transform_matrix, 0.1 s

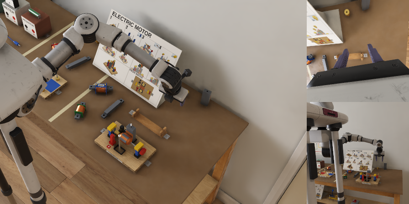R 736 -341 981, 35 6 -93, 10 -99 -3, 58. Base. Camera -203 -895 2277, 52 37 -77, 63 -78 5
matrix: 0.930 0.104 0.353 0.736 0.088 -0.994 0.061 -0.341 0.357 -0.026 -0.934 0.981; gripper: 0.058
base: 0.000 0.000 0.000

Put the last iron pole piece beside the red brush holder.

matrix: 0.869 0.132 0.476 0.798 0.112 -0.991 0.071 -0.369 0.482 -0.008 -0.876 0.981
